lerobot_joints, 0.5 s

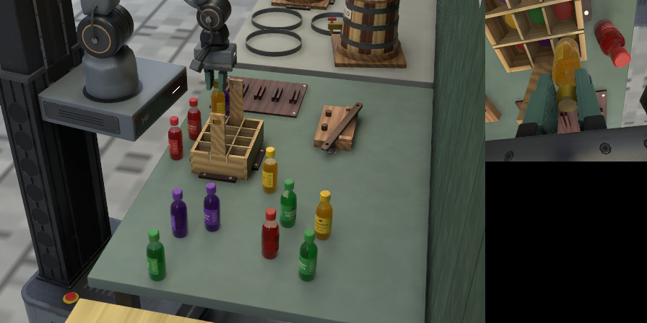R joints -8 2 139 0 39 -91, 344 42 179, 0 0 -100, -99 -16 0, 20. Torso joints 529. Base. Camera 1018 -1358 993, -33 76 -56, 92 39 -1
{"j1.pos": -8.3, "j2.pos": 1.7, "j3.pos": 139.0, "j4.pos": 0.0, "j5.pos": 39.3, "j6.pos": -91.1, "grip.pos": 22, "t1.pos": 528.9, "forward.pos": 0.0, "left.pos": 0.0, "turn_left.pos": 0.0}

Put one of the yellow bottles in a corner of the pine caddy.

{"j1.pos": -8.3, "j2.pos": 11.1, "j3.pos": 140.7, "j4.pos": 0.1, "j5.pos": 28.2, "j6.pos": -91.1, "grip.pos": 38, "t1.pos": 529.0, "forward.pos": 0.0, "left.pos": 0.0, "turn_left.pos": 0.0}
